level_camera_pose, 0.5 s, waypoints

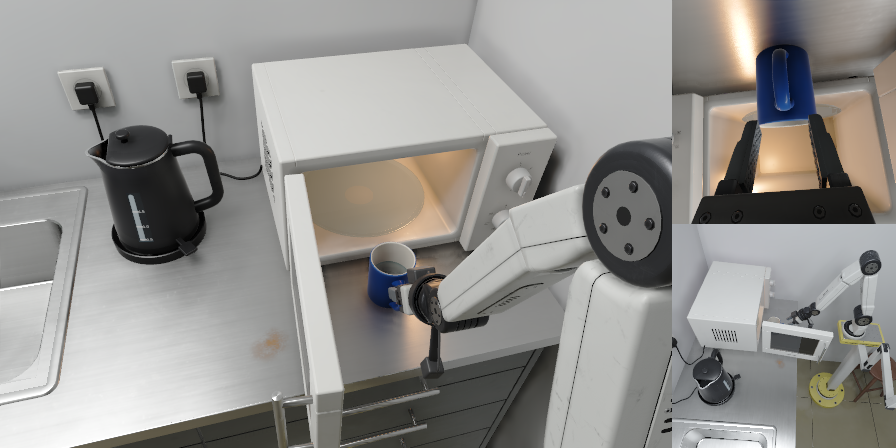R 129 612 478, -14 72 68, -98 1 -22, 40. Camera 724, 2 70 71, 100 -2 0
R532653370486572568402501478040

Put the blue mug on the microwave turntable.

R532657370485570570402500480040
